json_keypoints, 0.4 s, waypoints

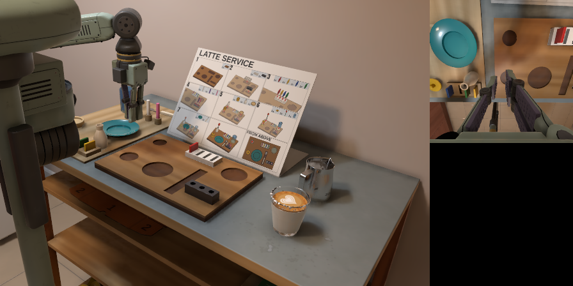R 549 89 130, 1 -1 -100, 0 -100 1, 16. Base. Camera -167 -689 546, 74 51 -43, 59 -81 6
{"arm": {"points": [548.3, 90.0, 250.4, 548.8, 107.4, 130.3, 548.9, 71.4, 130.5]}, "base": [0.0, 0.0, 0.000]}

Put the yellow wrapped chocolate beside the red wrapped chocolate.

{"arm": {"points": [469.1, 174.6, 203.6, 468.7, 192.5, 83.6, 468.8, 156.4, 83.6]}}
